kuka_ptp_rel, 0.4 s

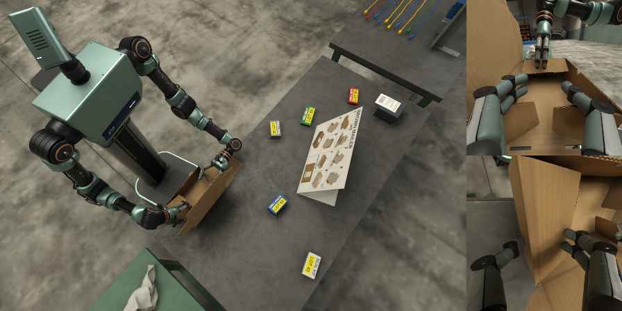R joints -4 11 106 33 -88 -76, 441 -198 863, 20 39 -90, 11 90 42, 59, tips 0 -40 146, 12 38 147, -12 34 147. L joints 24 -2 39 81 -95 -34, 459 -14 888, -16 -98 -7, -98 17 -11, 53, tips 0 36 146, 12 -34 146, -12 -35 147. Torso joints 805. Base. Camera 826 -272 2093, -23 33 -91, 89 46 -6

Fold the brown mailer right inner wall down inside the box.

R: PTP_REL {A1 1.54, A2 -8.51, A3 -0.60, A4 -17.95, A5 -4.66, A6 -1.94}
R: GRIP(48.6)
R: SET_thumb({thumb_x 0.0, thumb_y 5.7, thumb_z -0.2})
R: SET_index({index_x 0.0, index_y -2.7, index_z -0.1})
R: SET_middle({middle_x 0.0, middle_y -2.3, middle_z 0.0})
L: GRIP(52.8)
L: SET_thumb({thumb_x 0.0, thumb_y -0.1, thumb_z -1.1})
